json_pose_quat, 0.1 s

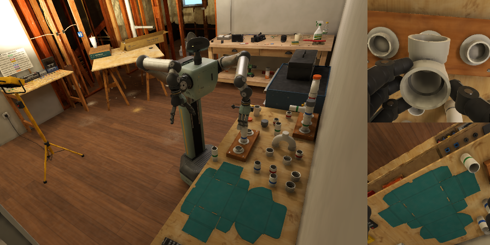R 404 -498 400, 16 -1 -99, 14 99 1, 126, tips 0 -75 145, 23 74 147, 0 74 147, -23 74 147. L 571 -89 206, 1 -3 -100, -28 96 -3, 45, tips 0 28 144, 23 -26 146, 0 -34 147, -23 -22 145. Base. Camera 1309 -1167 1102, -67 50 -55, 66 74 -13
{"right": {"position": [0.404, -0.498, 0.400], "rotation": [0.082, 0.069, 0.994, -0.001], "gripper": 0.126, "thumb": [0.000, -0.075, 0.145], "index": [0.023, 0.074, 0.147], "middle": [0.000, 0.074, 0.147], "ring": [-0.023, 0.074, 0.147]}, "left": {"position": [0.571, -0.089, 0.206], "rotation": [0.002, -0.142, 0.990, -0.013], "gripper": 0.045, "thumb": [0.000, 0.028, 0.144], "index": [0.023, -0.026, 0.146], "middle": [0.000, -0.034, 0.147], "ring": [-0.023, -0.022, 0.145]}, "base": [0.000, 0.000, 0.000]}

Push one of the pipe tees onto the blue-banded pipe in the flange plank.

{"left": {"position": [0.571, -0.089, 0.200], "gripper": 0.030, "thumb": [0.000, 0.005, 0.136], "index": [0.023, -0.014, 0.143], "middle": [0.000, -0.011, 0.142], "ring": [-0.023, -0.015, 0.143]}}
